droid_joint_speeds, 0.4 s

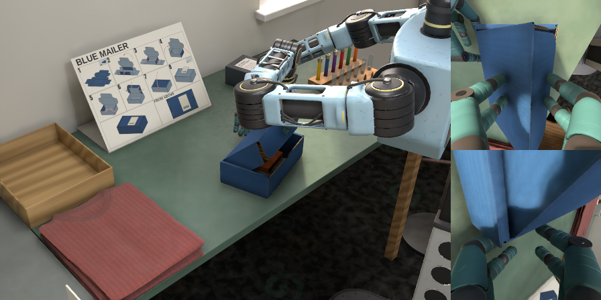R joints 67 29 -97 56 134 -51 -90, 553 -76 854, 0 71 -71, -1 71 71, 25, tips 19 -21 131, 19 20 131, -19 21 131, -19 -21 131. L joints 79 12 -91 94 75 -86 83, 424 -32 950, 6 0 -100, -100 -1 -6, 50, tips 18 34 131, 19 -32 130, -19 -33 131, -19 33 130. Torso joints 759. Base. Camera -128 1197 1807, 41 -70 -58, -86 -51 0

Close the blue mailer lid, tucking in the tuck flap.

[0.01, 0.00, 0.00, 0.01, 0.00, 0.00, 0.01, 0.78, 0.000, 0.000, 0.000, 0.000, 0.000, 0.000, 0.000, 0.000, 0.000, 0.000, 0.000, 0.000, 0.01, 0.01, -0.30, 0.31, -0.55, 0.13, 0.45, 0.56, 0.000, 0.000, 0.000, 0.000, -0.003, 0.003, 0.000, -0.001, 0.003, 0.000, -0.001, 0.003, -0.004, 0.000, 0.000, 0.000]
